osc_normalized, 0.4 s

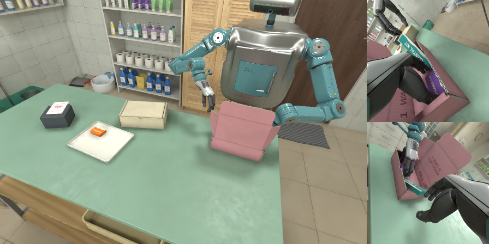R 410 -186 913, 10 10 -99, 70 70 14, 42, tips 15 18 124, 21 75 126, 4 76 125. L 442 47 811, 9 -6 -99, 1 100 -6, 83, tips 15 2 125, 21 -95 125, 5 -95 125. Base. Camera 1211 -10 1465, -73 -28 -63, -38 93 3

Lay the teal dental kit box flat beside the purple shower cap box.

[0.000, 0.000, 0.000, 0.000, 0.000, 0.000, 0.12, 0.000, 0.000, 0.000, 0.000, 0.000, 0.000, 0.000, 0.000, 0.000, 0.023, -0.004, 0.399, 0.007, 0.009, 0.036, -0.72, 0.000, 0.000, 0.000, 0.000, 0.000, 0.000, 0.000, 0.000, 0.000, 0.000, 0.000, 0.000]
